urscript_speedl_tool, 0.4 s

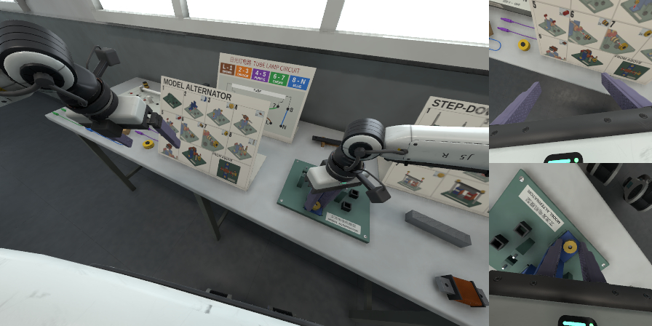R 217 455 236, 0 100 1, -98 0 -19, 36. L -258 302 345, 2 91 42, 100 0 -4, 128. Base. Head 12 48. Camera 495, 0 75 66, 100 0 0

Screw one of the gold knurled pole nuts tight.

speedl(in_tool([0.000, 0.000, 0.000, 0.00, 0.00, -0.01]), a=5) # right
rq_move(255) # right
speedl(in_tool([0.000, 0.000, 0.000, 0.00, 0.00, 0.00]), a=5) # left
rq_move(0) # left
set_base([0.000, 0.000, 0.000])
set_head([0.00, 0.00])
